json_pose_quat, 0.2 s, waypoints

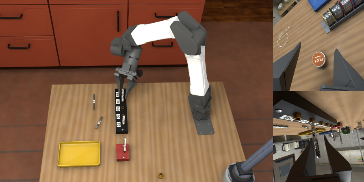R 371 -374 66, 37 74 -56, -89 45 1, 24. L 286 300 111, 82 -11 -57, -49 -64 -59, 75. Camera 461 502 1129, -10 -64 -76, -99 11 4
{"right": {"position": [0.371, -0.374, 0.066], "rotation": [0.396, -0.461, 0.754, 0.250], "gripper": 0.024}, "left": {"position": [0.286, 0.300, 0.111], "rotation": [0.151, -0.793, 0.395, -0.439], "gripper": 0.075}}

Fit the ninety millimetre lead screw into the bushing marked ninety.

{"right": {"position": [0.373, -0.375, 0.066], "rotation": [0.398, -0.459, 0.755, 0.247], "gripper": 0.011}}
